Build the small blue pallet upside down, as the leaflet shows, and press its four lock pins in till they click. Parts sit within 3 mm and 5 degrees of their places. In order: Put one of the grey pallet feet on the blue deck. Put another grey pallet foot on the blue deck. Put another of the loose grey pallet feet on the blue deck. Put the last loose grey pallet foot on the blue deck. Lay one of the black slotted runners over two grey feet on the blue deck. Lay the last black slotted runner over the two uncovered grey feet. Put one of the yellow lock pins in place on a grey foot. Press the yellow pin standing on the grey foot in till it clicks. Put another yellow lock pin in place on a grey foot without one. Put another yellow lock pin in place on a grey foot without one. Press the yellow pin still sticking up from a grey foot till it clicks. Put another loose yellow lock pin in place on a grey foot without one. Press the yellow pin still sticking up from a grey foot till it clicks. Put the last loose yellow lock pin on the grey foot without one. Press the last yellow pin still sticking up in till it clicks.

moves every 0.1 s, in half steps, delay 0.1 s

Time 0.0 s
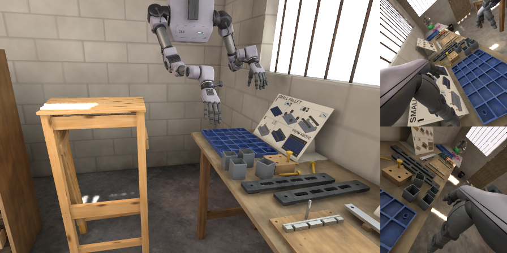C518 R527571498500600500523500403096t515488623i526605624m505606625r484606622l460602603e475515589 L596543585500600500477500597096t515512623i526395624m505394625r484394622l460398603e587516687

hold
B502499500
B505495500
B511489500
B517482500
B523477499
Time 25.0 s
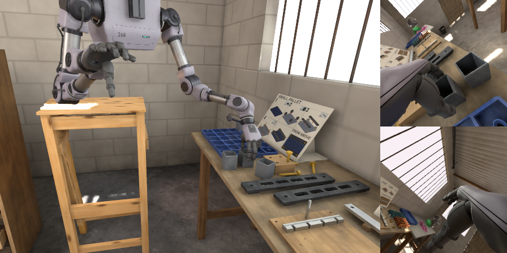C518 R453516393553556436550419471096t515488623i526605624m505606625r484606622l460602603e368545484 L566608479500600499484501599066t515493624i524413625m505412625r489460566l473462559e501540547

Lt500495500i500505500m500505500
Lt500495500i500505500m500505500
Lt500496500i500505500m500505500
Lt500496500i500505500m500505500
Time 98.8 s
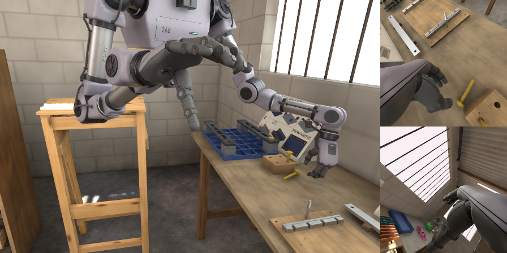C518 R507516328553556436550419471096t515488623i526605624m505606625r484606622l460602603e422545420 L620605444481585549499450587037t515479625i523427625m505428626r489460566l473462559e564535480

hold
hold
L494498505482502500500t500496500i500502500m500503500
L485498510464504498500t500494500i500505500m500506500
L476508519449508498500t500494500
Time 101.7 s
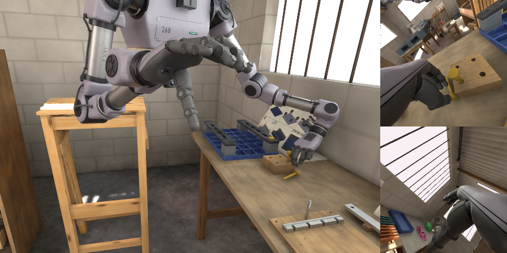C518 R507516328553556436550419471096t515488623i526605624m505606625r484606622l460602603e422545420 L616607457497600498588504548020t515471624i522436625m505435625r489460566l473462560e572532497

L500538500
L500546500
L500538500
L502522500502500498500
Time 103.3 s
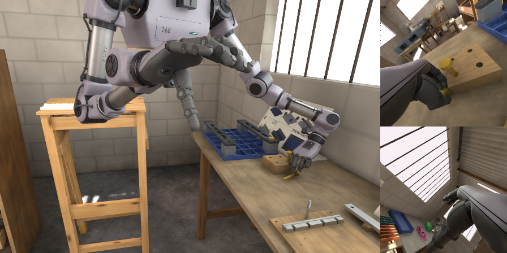C518 R507516328553556436550419471096t515488623i526605624m505606625r484606622l460602603e422545420 L616615457497600498588503548020t515471624i522436625m505436626r489460566l473462560e574530489

Lt500496500
Lt500496500i500505500m500506500
Lt500496500i499506499m500506499
Lt500501500i499506500m500506500
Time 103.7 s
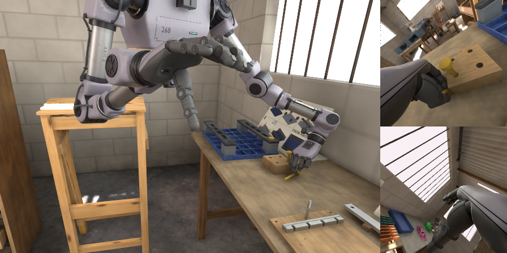C518 R507516328553556436550419471096t515488623i526605624m505606625r484606622l460602603e422545420 L616615457497600498588504548013t515468624i522439626m505440626r489460566l473462560e574530489

Li499507499m500507499
Li499508499m500507499
Lt500498500
Lt500493499m500503498r500500499l500500499
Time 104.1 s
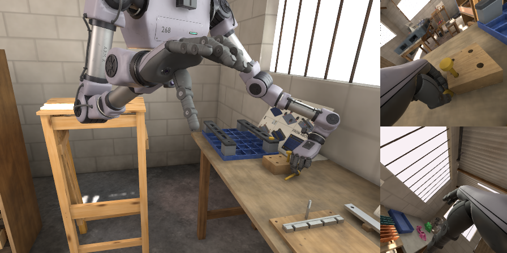C518 R507516328553556436550419471096t515488623i526605624m505606625r484606622l460602603e422545420 L616615457497600498588504548011t515470625i521443626m505445626r489460566l473462560e574530489

Lt501488497i499506497m500503497r500500497l500500497
L500500504500498500500t501488496i499507497m500504497
L500492502500494500500t501488497i499508497m500505498r500500497
L502484498500484500500r500500497l500500498
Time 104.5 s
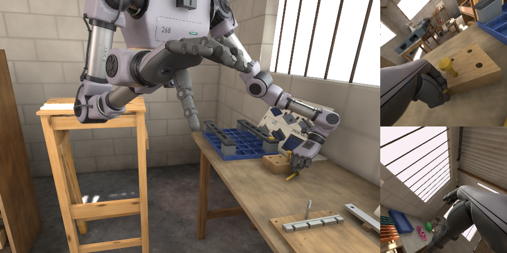C518 R507516328553556436550419471096t515488623i526605624m505606625r484606622l460602603e422545420 L616615458497600498587504549005t515466624i521444625m505447624r489460564l473462557e574530489

L503480492500470500500r500500497l500500498
L507482487500454500500r500500497l500500498
L510492479500446500500r500500497l500500498
L513500474500446500500
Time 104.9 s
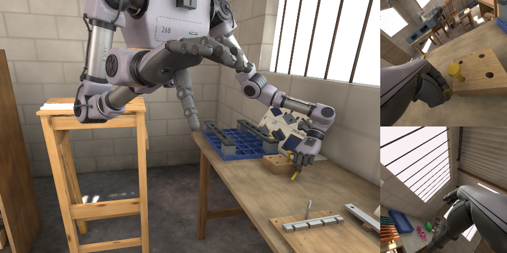C518 R507516328553556436550419471096t515488623i526605624m505606625r484606622l460602603e422545420 L617612455497600498573503569005t515466624i521445626m505447625r489460560l473462555e571533498

L512504479498458500500r500499497l500499498
L509510487498470498500
L503516494
L500518498r500499499l500499498
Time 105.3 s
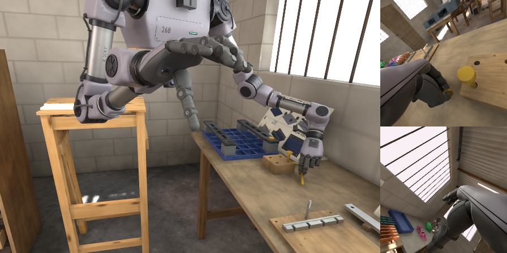C518 R507516328553556436550419471096t515488623i526605624m505606625r484606622l460602603e422545420 L619613452498600497552503585005t515466624i521445626m505447625r488459557l473461553e568534503

L500512498500500500500
hold
L500500500r500498499l500499499
hold
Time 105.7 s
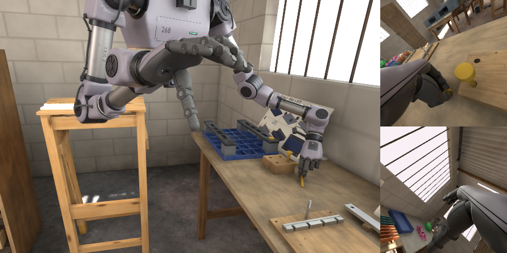C518 R507516328553556436550419471096t515488623i526605624m505606625r484606622l460602603e422545420 L619615452498600497552503586005t515466624i521445626m505447625r488458556l472461551e568534501

Lt500494498i500504499m500503499r500499500
Lt500499500i500501500m500501500r500501501l500501500
L502498500t500501500i500499500m500499500
L500496500
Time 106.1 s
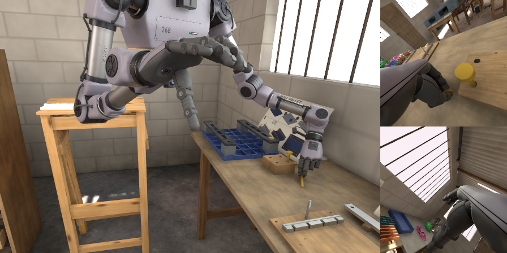C518 R507516328553556436550419471096t515488623i526605624m505606625r484606622l460602603e422545420 L619615452498600497552503586006t515467625i521445626m505447625r488457556l472460551e568534501

L500496500t500501500i500499500m500499500
L500498502i500498500m500498500
L500498502t500504500i500496500m500496500
L500496500t500506500i501491500m500490500r500502504l500501504
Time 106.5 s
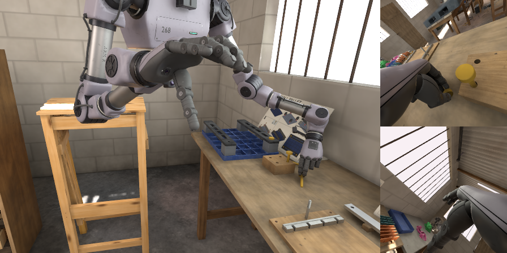C518 R507516328553556436550419471096t515488623i526605624m505606625r484606622l460602603e422545420 L619614452498600497552503586009t515468625i521443626m505445625r488458556l472461551e568534502

L500490500500498500500t500505500r500501505
L500476500500492500500t500502500r500501505l500501505
L500466500500480502500t500499499r500501506l500501505
L500470496499456506500
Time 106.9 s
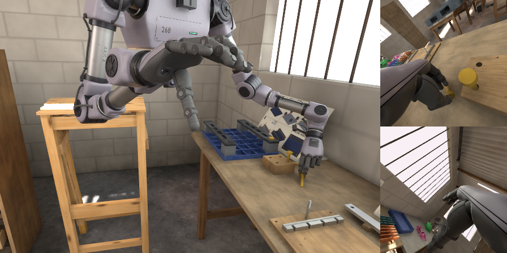C518 R507516328553556436550419471096t515488623i526605624m505606625r484606622l460602603e422545420 L619611452498600497548503587023t515473625i522435626m505436625r489459562l473462555e567535504

L497480494499434508500t500498500i500500499l500500503
L495488493499424508500
L493492491499424508500l500500501
L495496489499424508500r500500501
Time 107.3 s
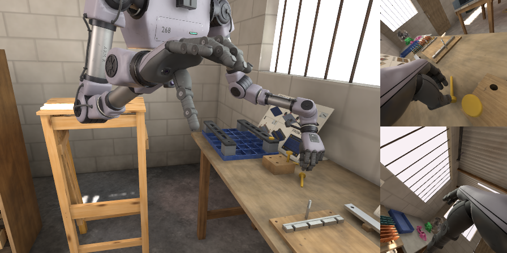C518 R507516328553556436550419471096t515488623i526605624m505606625r484606622l460602603e422545420 L618607450494600496505504600021t515471624i522435625m505435625r489460565l473462559e561536516

L495500489499424506500
L494506487499422506500
L495510489499422506500
L495514491499422508500
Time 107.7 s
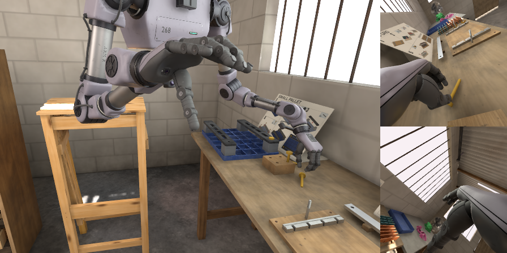C518 R507516328553556436550419471096t515488623i526605624m505606625r484606622l460602603e422545420 L617607448492599491452503588021t515471625i522435625m505435625r489460566l473463559e549540520

L495514493501428506500
L497512494500440504500
L498510496500456502500
L500506500500478502500
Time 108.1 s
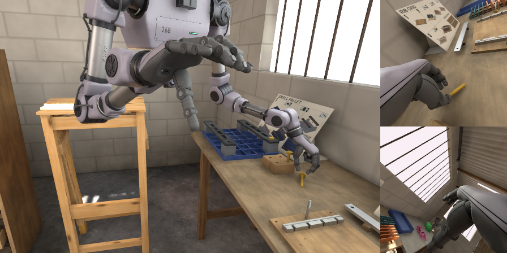C518 R507516328553556436550419471096t515488623i526605624m505606625r484606622l460602603e422545420 L616609446492599487418501557021t515471625i522435625m505435625r489460566l473463559e537544514

hold
hold
hold
L502516500502490498500
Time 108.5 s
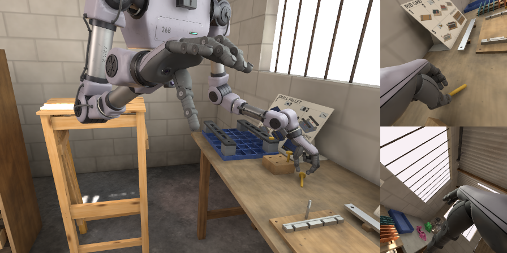C518 R507516328553556436550419471096t515488623i526605624m505606625r484606622l460602603e422545420 L616610447492599486414500552021t515471625i522435625m505435625r489460566l473463559e535545513

L504530500502482498500
L502534498500486500500
L500530498
L500526500
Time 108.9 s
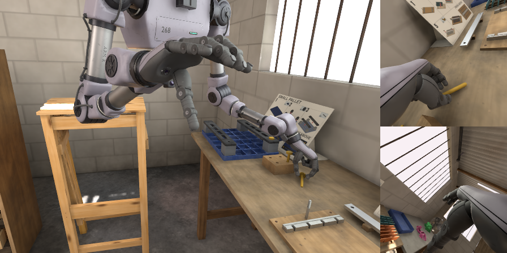C518 R507516328553556436550419471096t515488623i526605624m505606625r484606622l460602603e422545420 L617615446493599486410500544021t515471625i522435625m505435625r489460566l473463559e534546509

L500524500
L500516500
hold
hold
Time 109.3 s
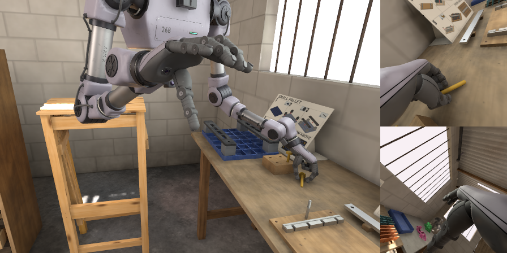C518 R507516328553556436550419471096t515488623i526605624m505606625r484606622l460602603e422545420 L617619446493599486410500544020t515471625i522435625m505437624r489460566l473463559e535546507

hold
Lt500496500i500502500m500501501
Lt500495500i500503500m500503501
Lt500495500
Lt500495500i500503501m500504501
Lt500495500i500503501m500504501
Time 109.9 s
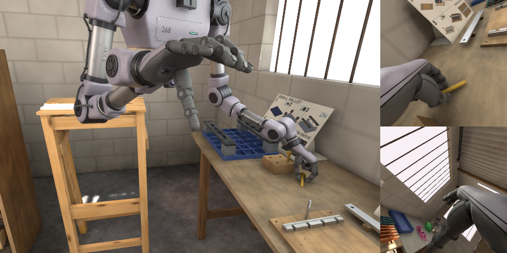C518 R507516328553556436550419471096t515488623i526605624m505606625r484606622l460602603e422545420 L618618446494599486410501544014t515467625i522437625m505439625r489460566l473463559e535546507

Lt500495500i500504500m500504500
Lt500495500i499507500m500505500
L494492503t500500499i499507500m500501500
L494464503t500495498i500503499m500502499r500500499
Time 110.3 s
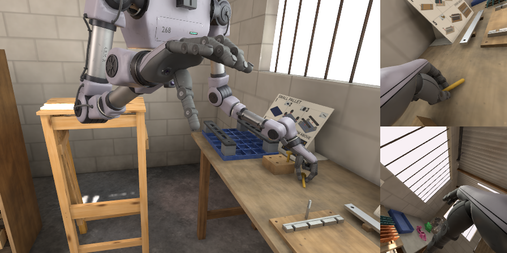C518 R507516328553556436550419471096t515488623i526605624m505606625r484606622l460602603e422545420 L618618446494599486410501544007t515463625i522440626m505442625r489460566l473463559e535546507

L499430506506496499500t501487495i500504497m500504497r500500498l500500498
L502406516518492498500t502480493i500505497m500507497r500500497
L500396532526490497500i499507497m500507497r500500497l500500497
L496404551528490497500i499509497r500500497
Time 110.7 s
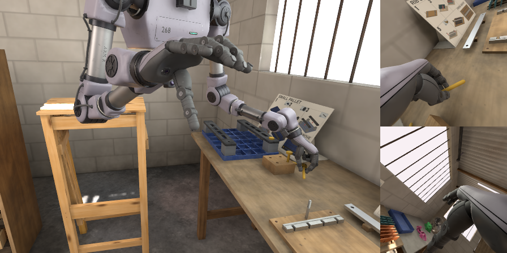C518 R507516328553556436550419471096t515488623i526605624m505606625r484606622l460602603e422545420 L617606448495599491409499542005t515462624i521441625m505442625r489460564l473463558e533546511

L498414571528488497500t502484494m500508496r500500497l500500498
L497426583528488499500r500500497l500500498
L498436593530488499500r500500497l500500498
L497446601530488499500
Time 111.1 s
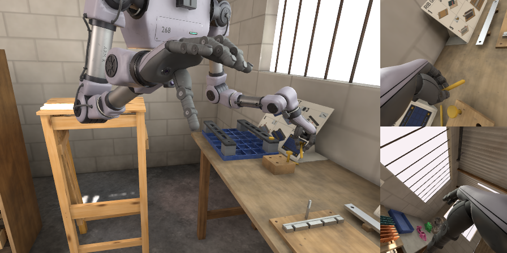C518 R507516328553556436550419471096t515488623i526605624m505606625r484606622l460602603e422545420 L616588461497599510406494534004t515461624i521441625m505442625r489460561l473463555e533544518

L496456605530488499500r500499497l500499498
L496464605530490497500
L498472607530490497500
L499476611530488497500t503484494r500499499l500499498
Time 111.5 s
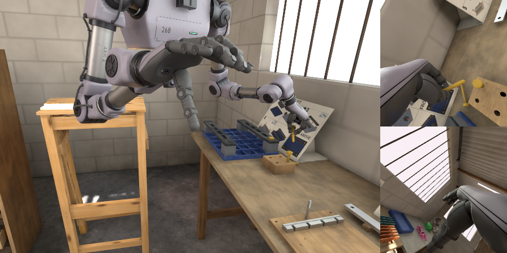C518 R507516328553556436550419471096t515488623i526605624m505606625r484606622l460602603e422545420 L616579483497596529404490524004t515461624i521441625m505442625r488459557l473462553e537537534

L499480613530488499500
L496484609528490499500
L496488609528490497500t502487495i499508497m500506497r500498499l500499499
L496490609530488497500t502488496i499507498m500506498
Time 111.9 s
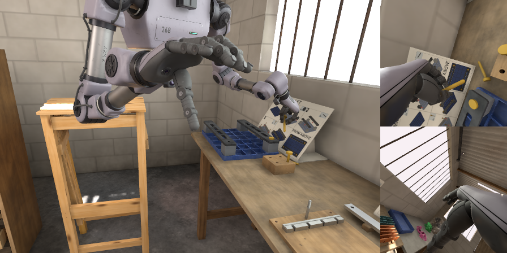C518 R507516328553556436550419471096t515488623i526605624m505606625r484606622l460602603e422545420 L615574507496588548402487514004t515461624i521441625m505443625r488459556l472461551e544523553

L498494609530488497500t502489496m500505498
L499496611528488497500t502487496m500506498
L499496615528488497500t501489496m500505497
L499498613528488499500t501488496m500506497
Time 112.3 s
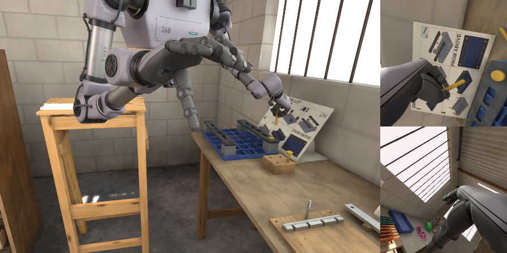C518 R507516328553556436550419471096t515488623i526605624m505606625r484606622l460602603e422545420 L614572530493577564401488504004t515461624i521441626m505442625r488457556l472460551e553502566

L499500611530488499500t502486495i499508497
L496502609528490497500t502484494m500507497
L495504611528490497500i499509497
L499504613528488497500
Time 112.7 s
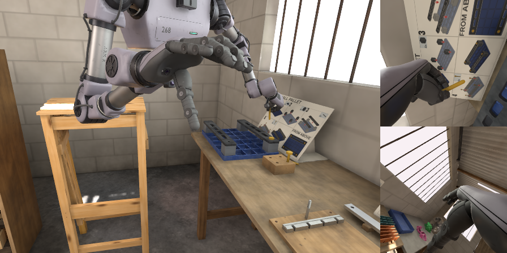C518 R507516328553556436550419471096t515488623i526605624m505606625r484606622l460602603e422545420 L613572554489563577401491493004t515461624i521441626m505443625r488457556l472460551e564484569

L498506609528488499500t502484494
L497506613528488499500
L496504609528490497500
L496506607528490497500
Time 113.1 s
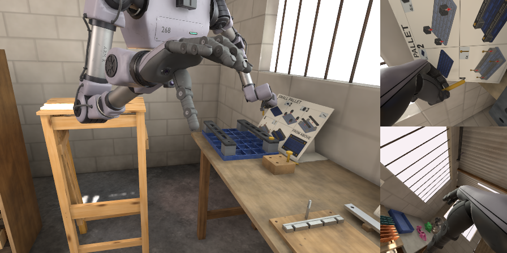C518 R507516328553556436550419471096t515488623i526605624m505606625r484606622l460602603e422545420 L613572578483546587402494484004t515461624i521441626m505443625r488457556l472460551e559486571

L496506589522492498500
L498504567516494498500
L501502542
L500502518504500500500t502486495
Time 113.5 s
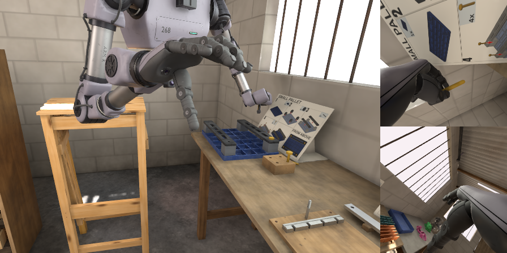C518 R507516328553556436550419471096t515488623i526605624m505606625r484606622l460602603e422545420 L612572597478532592403499477004t515461624i521441626m505443625r488457556l472460551e551494572

Lt502489496i499507497m500505498
hold
hold
B499496500
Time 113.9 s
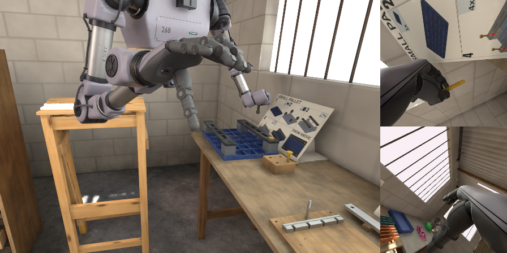C518 R507516328553556436550419471096t515488623i526605624m505606625r484606622l460602603e422545420 L612573599478531592403500477004t515462624i521441625m505443625r488457556l472460551e550495572

B496486500
B493470500
L494504497 B491456500
B490446500
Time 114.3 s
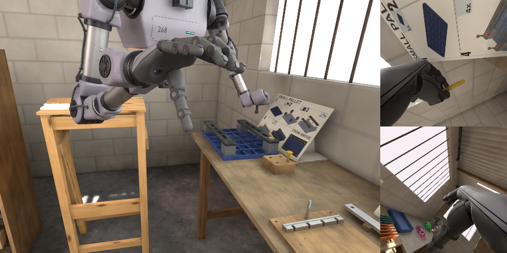C518 R502516326553556436550419470096t515488623i526605624m505606625r484606622l460602603e417545417 L607572597478531592403500476004t515462624i521441625m505443625r488457556l472460551e545495569

B489442501
B489444501
B490450500
B492463500
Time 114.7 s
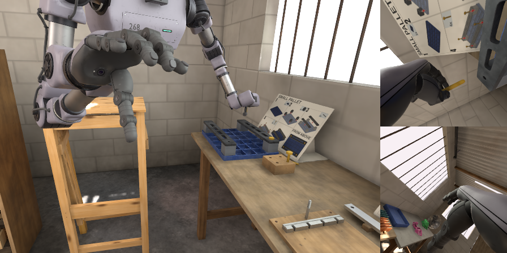C518 R483516313553556436550419471096t515488623i526605624m505606625r484606622l460602603e397545404 L587573584477531592403500476004t515462624i521441625m505443625r488457556l472460551e526494556

B495479500
hold
hold
hold
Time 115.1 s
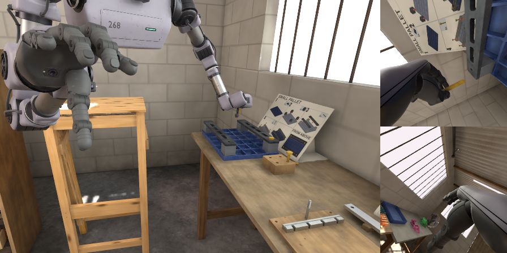C518 R473516307553556436550419471096t515488623i526605624m505606625r484606622l460602603e388545399 L577573578478531592403500477004t515462624i521441625m505443625r488457556l472460551e516495551

hold
hold
hold
L514506515
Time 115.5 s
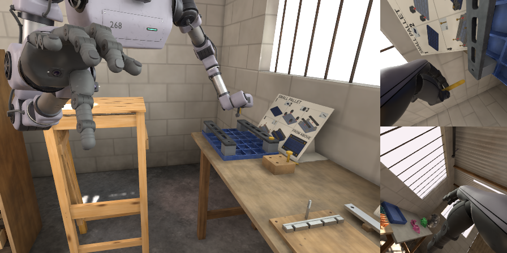C518 R474516307553556436550419471096t515488623i526605624m505606625r484606622l460602603e388545399 L578573578478531592403500476004t515462624i521441625m505443625r488457556l472460551e517495551

L525514529
L535530540
L537544542t501487496
L530544533t501485495i499508497m500506497
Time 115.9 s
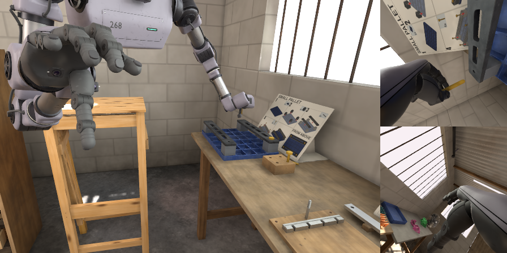C518 R474516307553556436550419471096t515488623i526605624m505606625r484606622l460602603e388545399 L583576584477531592403500476004t515462624i521441625m505443625r488457556l472460551e516500548

L523534524t501484494i499509497m500507497
L514520515
L507510509t502484494
L502504504t502487495i499508497m500506497
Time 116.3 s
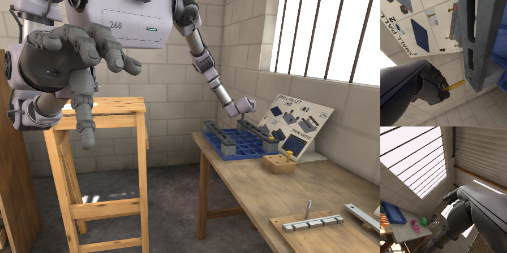C518 R474516307553556436550419471096t515488623i526605624m505606625r484606622l460602603e388545399 L587583589477531592403500476004t515461624i521441625m505443625r488457556l472460551e515511542

Lt502490497i500507498m500505498
hold
Lt501489496
hold
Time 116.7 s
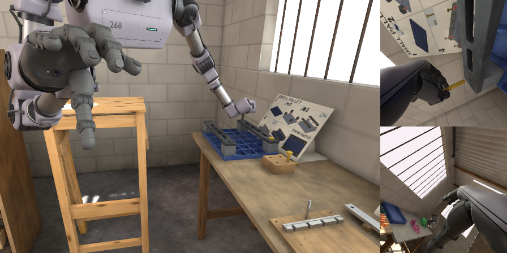C518 R474516307553556436550419471096t515488623i526605624m505606625r484606622l460602603e388545399 L588584589477531592403500476005t515462624i521441625m505443625r488457556l472460551e515512541

hold
L502500500
hold
hold
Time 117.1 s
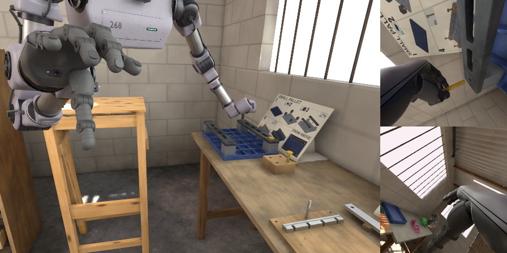C518 R474516307553556436550419471096t515488623i526605624m505606625r484606622l460602603e388545399 L588584589478531592403500477005t515462624i521441625m505443625r488457556l472460551e515512541

hold
L498502500492500503500
L498506500489500505500
L498508500490500503500t502488496
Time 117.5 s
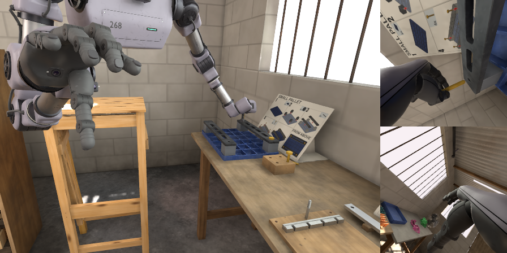C518 R474516307553556436550419471096t515488623i526605624m505606625r484606622l460602603e388545399 L588584589477534591403498477004t515462624i521441625m505443625r488457556l472460551e515511542

L498514498
L498518498t502489497
L500520500
L502526500
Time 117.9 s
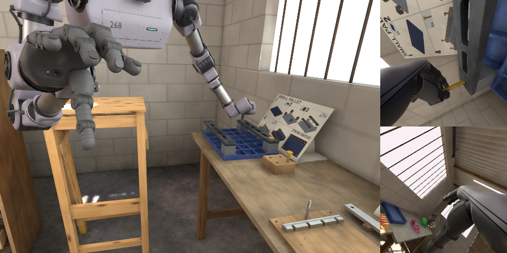C518 R474516307553556436550419471096t515488623i526605624m505606625r484606622l460602603e388545399 L587587589477536590403496476005t515462624i521442625m505443625r488457556l472460551e515511541

L500538498t503487496
L496546496t504485494m500506497
L496540498t504486495i499508497m500505498
L500528496i499509496
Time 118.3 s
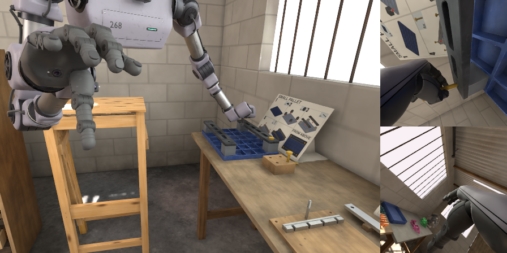C518 R474516308553556436550419471096t515488623i526605624m505606625r484606622l460602603e388545399 L587594590477536590403496476000t515455622i521444625m505447623r488457556l472460551e515518536

Lt501490496i500506498m500503499
Lt499506502i500498501m500497502r501503510l501502509
Lt499503502i500501501m500501502
L500496500i500503501
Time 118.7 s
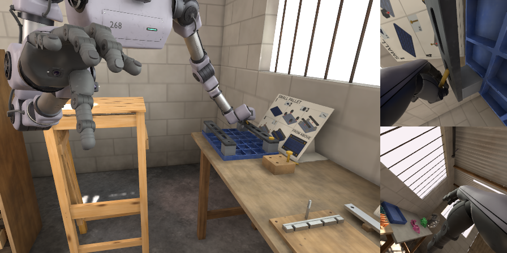C518 R474516307553556436550419471096t515488623i526605624m505606625r484606622l460602603e388545399 L587596589477536590403496477000t515455623i521444625m505446624r488459560l473462555e516521532

L500482500i500504500m500504501r500500503
L500466502m500501500
L502458502t501492498i500504498m500504498r500500499l500500499
L500458500t502485495i499507497m500506496r500500497l500500497
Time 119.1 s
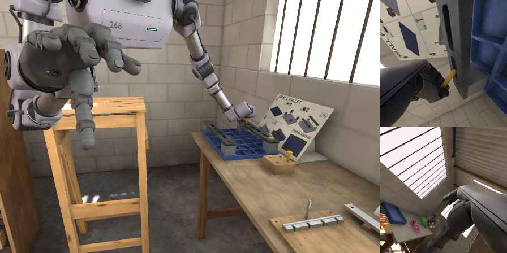C518 R474516307553556436550419471096t515488623i526605624m505606625r484606622l460602603e388545399 L587591589477536590403497477000t515458624i521446626m505448626r489460566l473462560e515518536

L500458500t502482493i499509497m500508496
L500462500r500500497
L500476500r500500497l500500498
Li499509496l500500498
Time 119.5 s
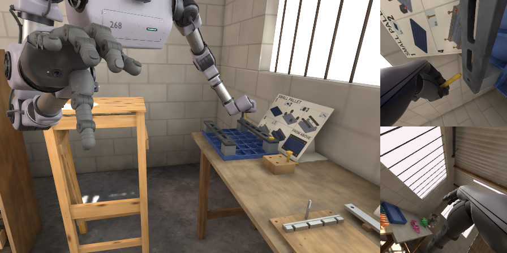C518 R474516307553556436550419471096t515488623i526605624m505606625r484606622l460602603e388545399 L588583589477536590403497477000t515455624i521447626m505450625r489460562l473462557e516508544

Lm500507496r500500497l500500498
L500500500r500499497l500500498
L502498498t502488495i499507497m500505497r500500498
L507490477494496497500t501496498i500502499m500502499r500500501l500499500
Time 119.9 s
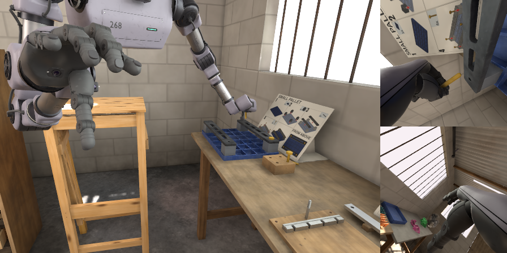C518 R474516307553556436550419471096t515488623i526605624m505606625r484606622l460602603e388545399 L587583589477536590403496477000t515455624i521447625m505450625r488459558l473462554e516506544

L517480454487492491500t500501500i500500501m500499500l500500501
L528470428480488486500i500499500r500500502
L530468414476484483500t500502500i500499500m500498500r500500502l500501501
L533468402474482481500i500498499m500498500l500500501
